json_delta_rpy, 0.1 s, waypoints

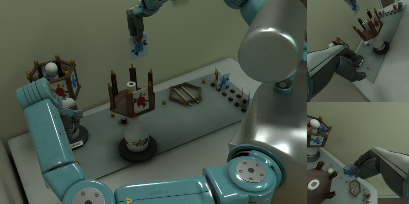R 584 -143 434, 4 -3 -100, 86 -50 5, 0, tips 16 39 124, 24 53 125, 7 52 125. L 579 220 313, 0 0 -100, -50 87 0, 34, tips 15 -22 124, 24 -71 125, 7 -71 125. Base. Camera 2 682 927, 43 -67 -60, -86 -51 -5

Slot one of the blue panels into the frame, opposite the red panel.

{"right": {"position": {"x": 26.0, "y": 36.8, "z": 2.3}, "rotation": {"roll": -0.3, "pitch": -0.9, "yaw": 0.5}, "thumb": {"thumb_x": 0.7, "thumb_y": 9.8, "thumb_z": -3.5}, "index": {"index_x": -0.9, "index_y": -4.0, "index_z": -1.4}, "middle": {"middle_x": -0.7, "middle_y": -5.4, "middle_z": -2.7}}, "left": {"position": {"x": -0.4, "y": 1.0, "z": -0.2}, "rotation": {"roll": 0.0, "pitch": 0.0, "yaw": -0.1}, "thumb": {"thumb_x": 0.2, "thumb_y": 0.1, "thumb_z": 0.0}, "index": {"index_x": -0.1, "index_y": 0.6, "index_z": 0.0}, "middle": {"middle_x": 0.0, "middle_y": -0.1, "middle_z": 0.0}}, "base": {"forward": 0.0, "left": -0.1, "turn_left": 0.0}}
